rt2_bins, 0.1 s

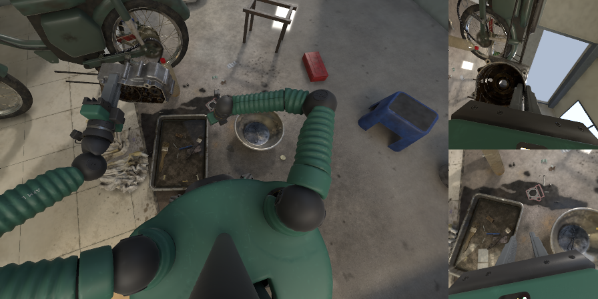R 555 -118 287, 35 7 -93, 20 -98 0, 34. L 551 179 675, 94 -34 3, -2 4 100, 8. Base. Head -17 69. Camera 88 -16 1111, 34 -11 -93, -29 -96 0

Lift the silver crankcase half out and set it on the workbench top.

0 128 128 128 128 128 128 176 128 128 133 128 128 128 255 128 128 128 128 128
